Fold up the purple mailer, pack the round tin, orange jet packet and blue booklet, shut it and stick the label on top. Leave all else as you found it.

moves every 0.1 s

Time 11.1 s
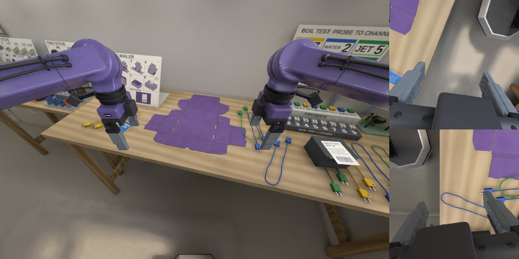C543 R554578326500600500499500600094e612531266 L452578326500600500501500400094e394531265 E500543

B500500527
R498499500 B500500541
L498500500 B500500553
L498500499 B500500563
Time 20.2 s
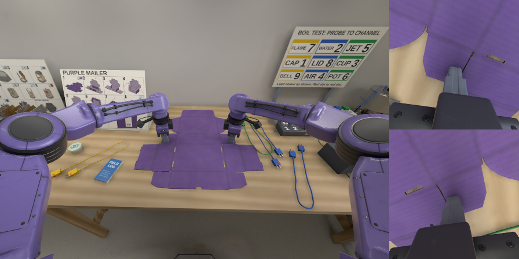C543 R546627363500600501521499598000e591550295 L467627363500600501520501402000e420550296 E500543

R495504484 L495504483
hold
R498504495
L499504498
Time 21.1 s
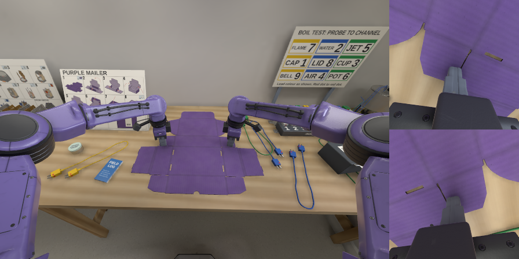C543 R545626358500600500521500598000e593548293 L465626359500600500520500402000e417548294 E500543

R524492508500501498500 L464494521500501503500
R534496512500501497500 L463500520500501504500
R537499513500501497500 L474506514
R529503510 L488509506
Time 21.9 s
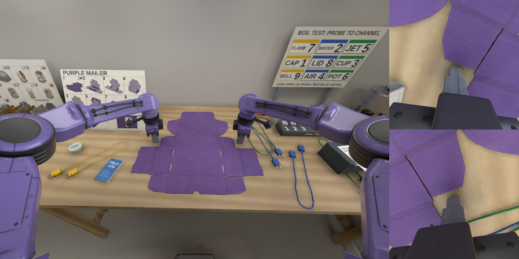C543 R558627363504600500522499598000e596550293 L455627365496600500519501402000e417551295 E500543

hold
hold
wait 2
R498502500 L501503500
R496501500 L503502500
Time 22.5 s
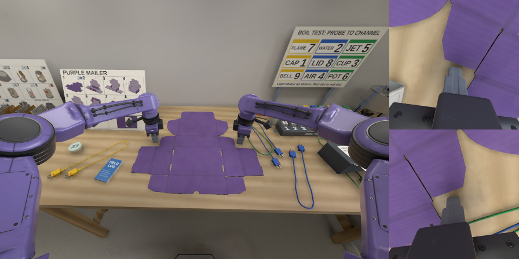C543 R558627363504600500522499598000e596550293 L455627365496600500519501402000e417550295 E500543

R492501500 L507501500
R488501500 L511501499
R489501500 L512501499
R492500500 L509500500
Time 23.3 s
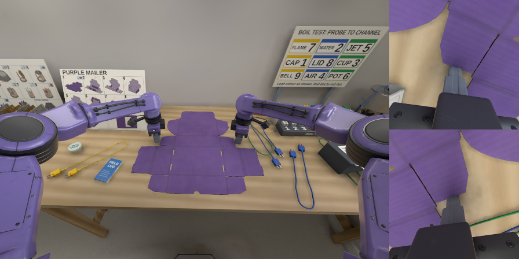C543 R555627362504600500523500597000e595549293 L457626364496600500519501402000e418550295 E500543

R492483500500500506500 L508484499500500494500
R489481500500500507500 L511481499500500493500
R486479500500500507500 L514479499500500493500
R483480500500500507500 L517479499500501493500
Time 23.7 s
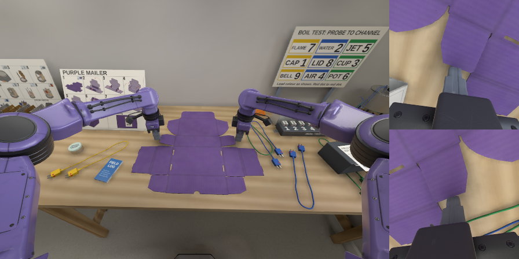C543 R554621363499600500523501597000e596548292 L458621365501600500519500402000e416549294 E500543

R481482500500500507500 L520482499500501493500
R480486500500500507500 L520486499499500493500
R478489500500500507500 L522490499499500493500
R476493501500500507500 L524494500499500493500
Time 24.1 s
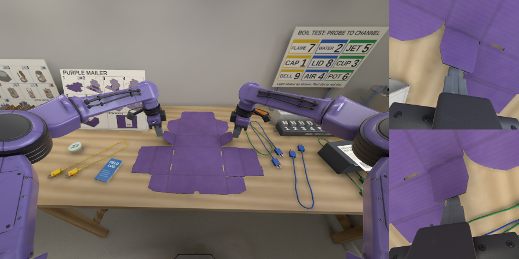C543 R549616363493600500523502597000e595547292 L464615365508600500519498402000e417548294 E500543

R471498501e492503505 L529498500
R466501502e486504508 L534500500
R461504501 L539504499
R459509501500500499500 L541508498500500501500
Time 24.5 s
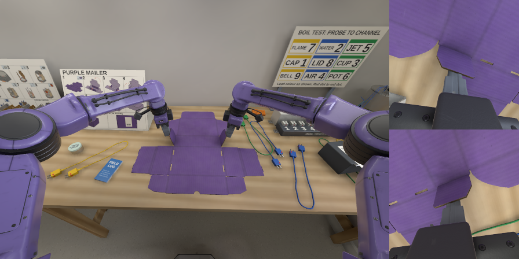C543 R540615363489599500523503597000e592547294 L473615364512599499518497402000e421548295 E500543

R460515501500500498500 L540515498500500502500e528508510
R465520501501500497500 L535520499501500503500
R473523500500500497500 L527522499501500503500
R481522500501500497500 L520522500501500503500
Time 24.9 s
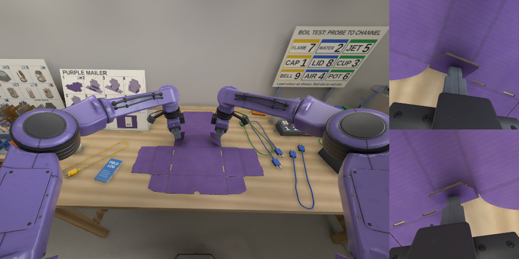C543 R529621363492600500523502597000e583549297 L484620364509600499518498402000e430550298 E500543

R488519500 L512519500
R493516500 L507516500
R497509500
R499501500 L501501500500500500500
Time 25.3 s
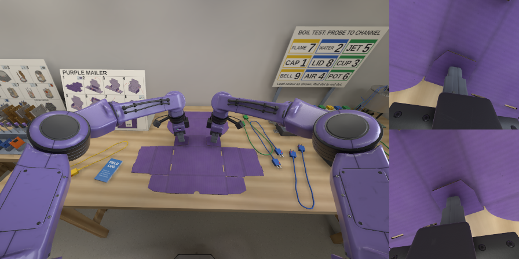C543 R526625363493600500523501597000e580550299 L487625364507600500519499402000e433552300 E500543

R500488500 L500487500
R500473500499501501500 L500474500499500499515
R502455499499507501500e503482492 L499463500500502499500
R502445496499514500500e502476489 L499459499500504500517
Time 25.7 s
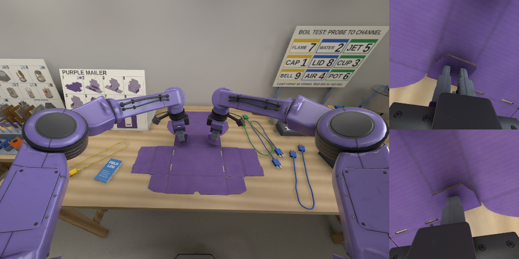C543 R526620363493600500524502597000e580548297 L487620364508600500518498402015e433550298 E500543

R501450486499520499500 L499462498500506501500
R499462474498523498500 L502466497500506502515
R496481459498525498500 L506475495500506503500
R493494446498525498500 L511482492501506503515
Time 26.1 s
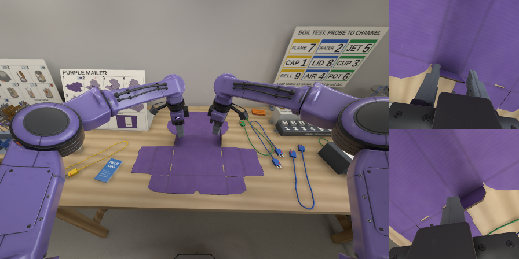C543 R526607357494600500545502589000e582539293 L487609363506600499512499401046e434545297 E500543

R491503438498525498500e515470475 L518493488501507503500e509497499
R490507434498525498500e513472475 L523501485501507503515
R490509433497525498500 L527509483500507503500
R490509433497525498500 L528512482500506503516
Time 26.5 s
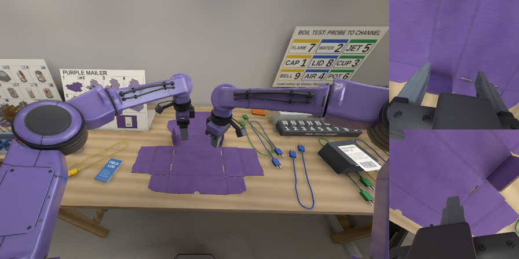C543 R523608339496600501567502574000e586529285 L493608360503600500505500400076e437544297 E500543

R490510432497525498500 L528515482500506502500
R489510432498525498500 L527517483500506502500
R486512433498525498500e489475476 L524522486
R481514436498525498500 L520527490500503501500
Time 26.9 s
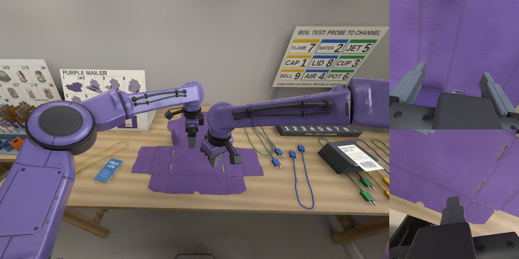C543 R520610318498600500584502554000e585520277 L502613355500600500499500400092e441545297 E500543

R476517440497525498500 L515532494
R472521444497525498500 L511535497
R472530452497525498500 L507531498
R476538463498524498500e457495501 L503526499
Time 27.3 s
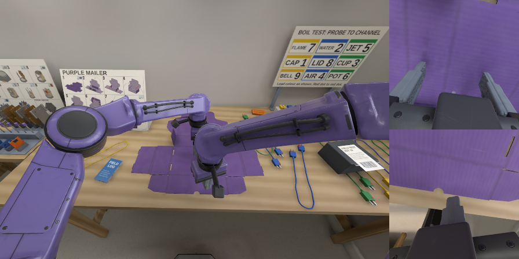C543 R512616301500600498595501531000e575514272 L506622353500600499498499400092e445549299 E500543

R484533476498518499500e467500505 L501520500
L501517500
L501512500
hold
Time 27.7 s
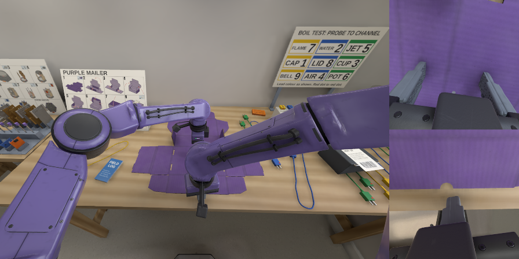C543 R508624295501600496599500515000e567514273 L506627353500600500498500400092e446551300 E500543

hold
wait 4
R501500502
R501500503
hold
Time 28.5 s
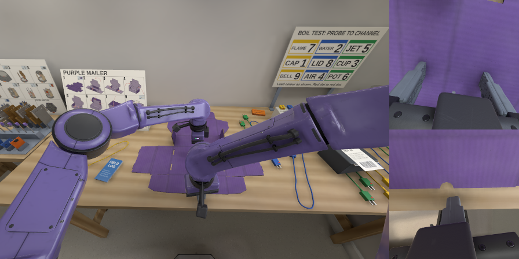C543 R508624295500600496599500515000e567514274 L506627354500600500498500400092e446551300 E500543

hold
hold
hold
R500507502
R500512503
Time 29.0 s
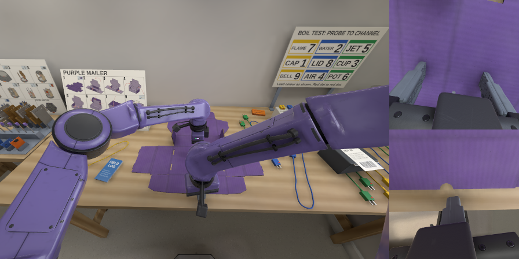C543 R508625296500600496599500515000e567515274 L506627354500600500498500400092e446551300 E500543

R501513503
R501508504
R501504508
R501501511
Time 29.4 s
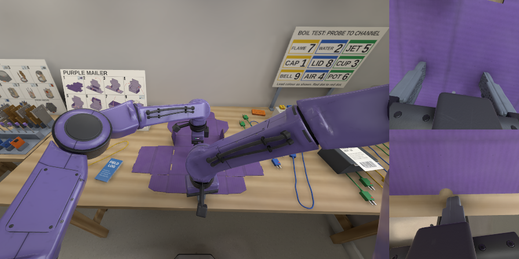C543 R508627297500600496599500515000e565516275 L506627354500600500498500400092e446551300 E500543

R501501511
R501500508
R500499507
R500498506
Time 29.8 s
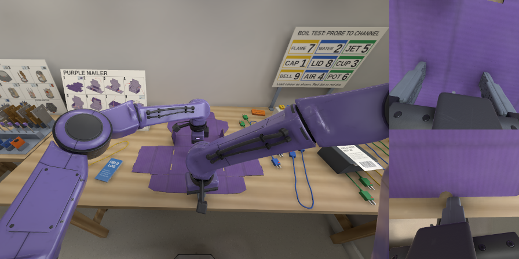C543 R509627298501600495599500515000e566516277 L506627354500600500498500400092e446551300 E500543

R500497503
R500498500
R500501499
R500503499
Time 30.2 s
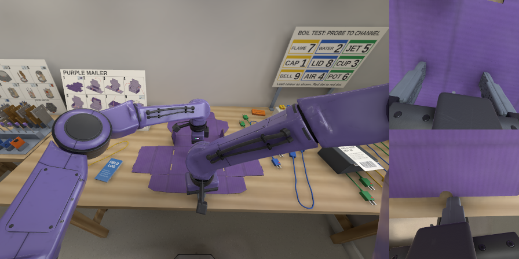C543 R508627297500600496599500515000e566516276 L506627354500600500498500400092e446551300 E500543

R500503501
R501502503
R501501505
R501501506
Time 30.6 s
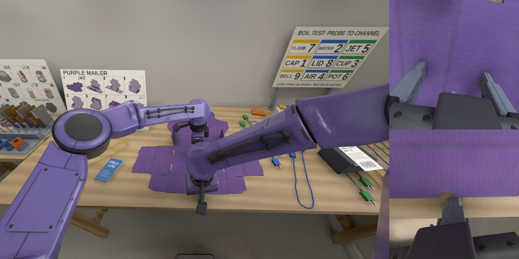C543 R508627298500600496599500515000e565516276 L506627354500600500498500400092e446551300 E500543

R500500506501500500500
R500500506502500500500
R500499506506500500500
R500498506510500500500
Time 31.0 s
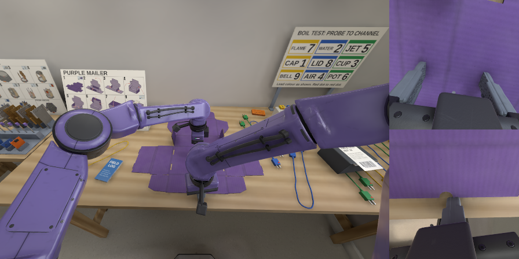C543 R508627298500600498599500515000e565516276 L506627354500600500498500400092e446551300 E500543

R501496507514500500500
R500495507516500500500e484483472
R500494507517500500500
R500493508517500499500 L501509499500500500503
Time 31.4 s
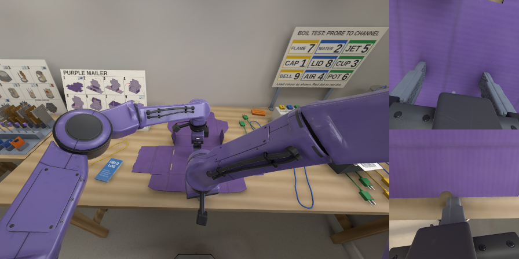C543 R508626298500599513599498515000e561511268 L506627354500600500498500400092e446551300 E500543

R501491509518500499500e478484463
R501489510519500499500e480486463 Le498506502
R500486512520500500500e484488465
R500484515519500500500e489491469
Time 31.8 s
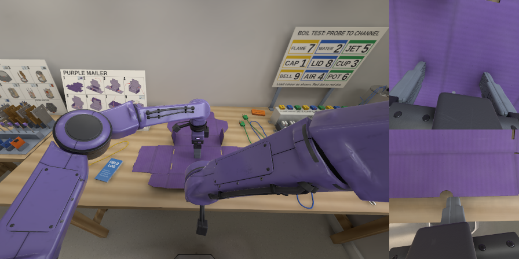C543 R509623300501595532599494514000e555507258 L506627354500600500498500400093e445551300 E500543

R501483518516500500500e495494478
R502483522513500500500e501496488
R504486526509500500500e511499503
R507488530e520503517
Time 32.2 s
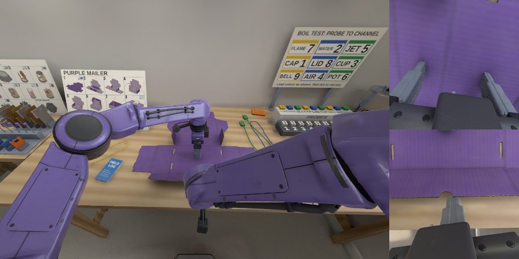C543 R509618305501590544599492514000e555505253 L506627354500600500498500400093e445552301 E500543

R509493533500498499500e531510533
R510496536495496498500e539516544
R512502540492493497500e540522549
R512507542491491496500e535526548
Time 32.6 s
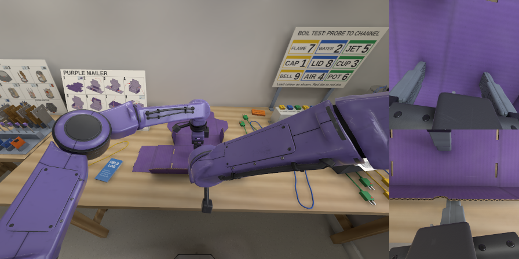C543 R511616315501592540598491518000e565508264 L506627354500600500498500400093e445552301 E500543

R512515543491487494500
R510521540492485493500
R509525534493482493500
R507523524495480493500
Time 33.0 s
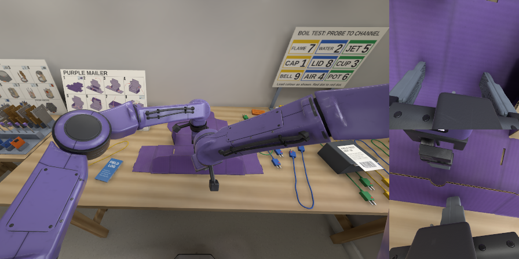C543 R514621326501595532593487535000e572517276 L506627353500600500498500400093e445552300 E500543

R506506508497478493500
R507489494498478492500e519503499
R508482484498477492500
R510478475497476493500
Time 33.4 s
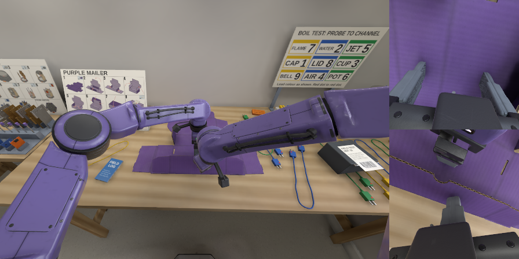C543 R515618323500595530581482555000e578519278 L506627353500600500498500400093e445551300 E500543

R511481471496475494500
R514485471495475494500
R518491473495475494500
R522497476495475494500e536510492
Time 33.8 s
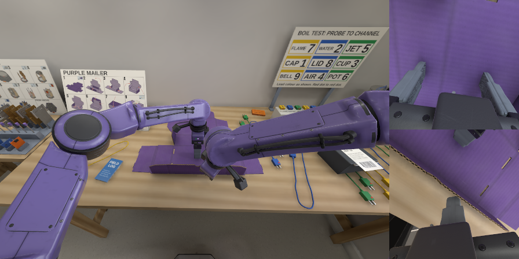C543 R520613315499596526563480575000e587519274 L506627353500600500498500400093e445552300 E500543

R527503478495475494500e538514493
R530507480495475494500e539517494
R532509481495475494500e538518492
R532510482495475494500e537519491
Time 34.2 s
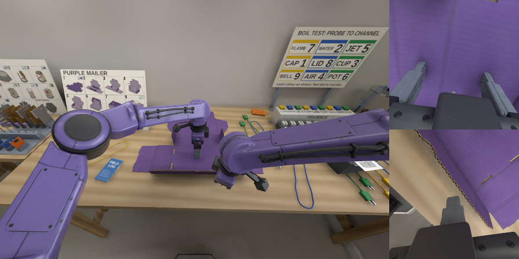C543 R528615308498598521540481590000e599523272 L506627353500600500498500400093e445552300 E500543

R533512485495476494500e536521491
R533513489495476494500e534523491
R533516495495476494500
R531517500495477494500
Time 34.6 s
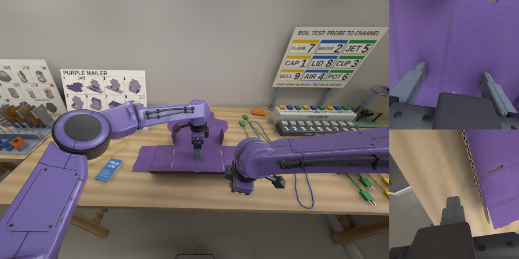C543 R538619305499599516514484598000e610530269 L506627353500600500498500400093e445552300 E500543

R523514503496482495500
R514509503
hold
hold
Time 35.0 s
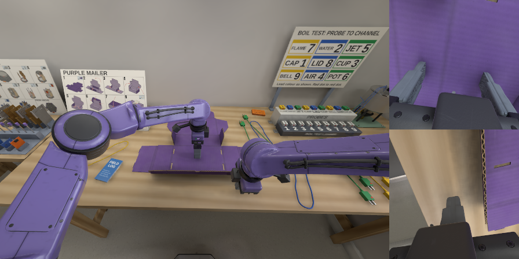C543 R543621305501599514502486599000e614534269 L506627353500600500498500400093e445552300 E500543

R501501502500500500500
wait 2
R504502524507500500500
R508503543513500500500e503508504
R512504553
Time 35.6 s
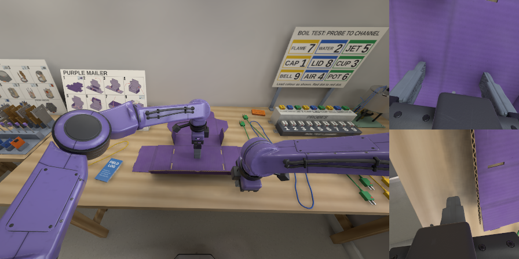C543 R544622310501598518502482598000e614535269 L506627353500600500498500400093e445552300 E500543

R511504547506500500514
R503503536498500500500
R491503526491500500538
R478502517489500501500
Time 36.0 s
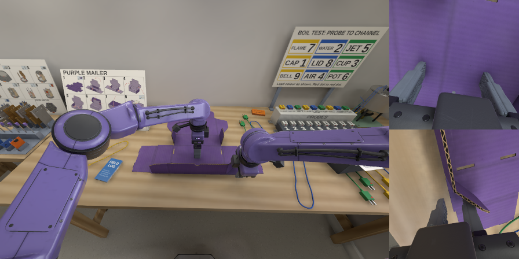C543 R545622322501598521502479598040e613537273 L506626353500600500498500400093e445551300 E500543

R468501511489500501512
R462501504491500501500
R460500500494500500496e467495523
R462500495
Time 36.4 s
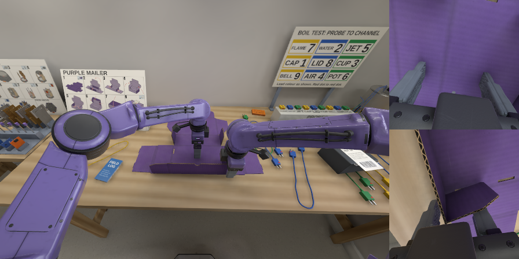C543 R535622324501599510502489599048e602535281 L506626353500600500498500400093e445551300 E500543

R467500492498500500480
R477499492
R485499493
hold
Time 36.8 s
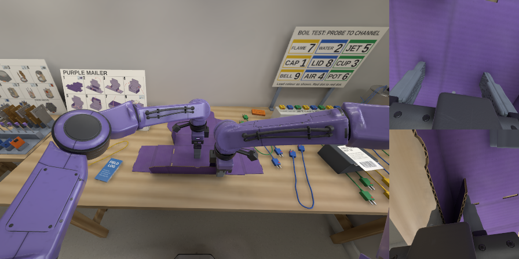C543 R527622321501600509502491600028e596533284 L506626353500600500498500400094e445551300 E500543

hold
hold
R500501501500500501490
R500501501500500501490
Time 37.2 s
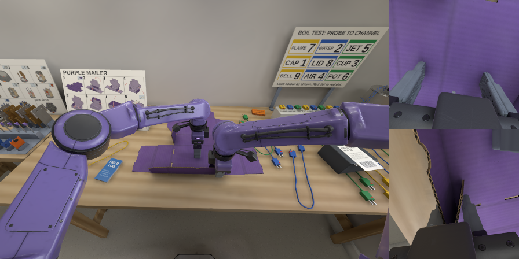C543 R526622320501600509502491600021e596533284 L506626353500600500498500400094e445551300 E500543

R501501501500500500494
hold
hold
R501501502499500500492
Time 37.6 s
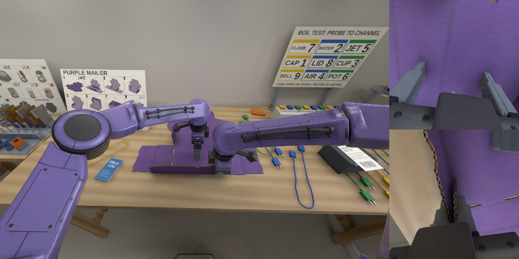C543 R526622320501600509502491600015e596533284 L506626353500600500498500400094e445551300 E500543

R500501502499500500493
hold
hold
R501496501500499500515
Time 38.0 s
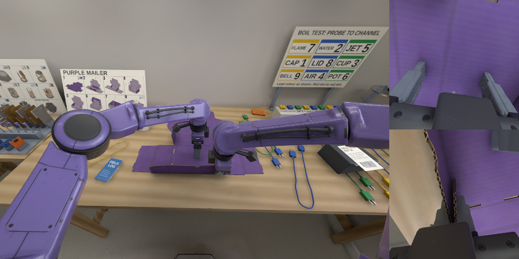C543 R526622320501600509502491600013e596533284 L506626353500600500498500400094e445551300 E500543

R501486503
R503470507497499501528
R505454510492500501500e505492491
R505453509490500501500e504493492
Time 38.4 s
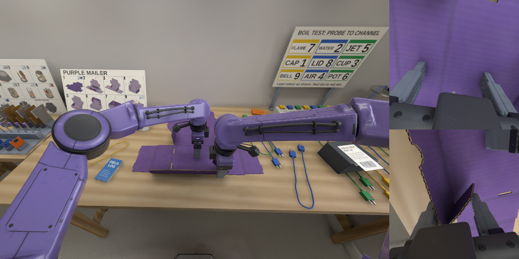C543 R527615321500600507501493600056e597531282 L506626353500600500498500400094e445551300 E500543

R504465506e501495496
hold
hold
hold
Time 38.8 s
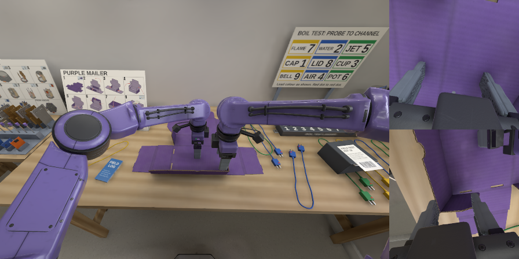C543 R528606323500600501501499600056e597530280 L506627353500600500498500400094e445552300 E500543

R500501502
R500501502
hold
hold
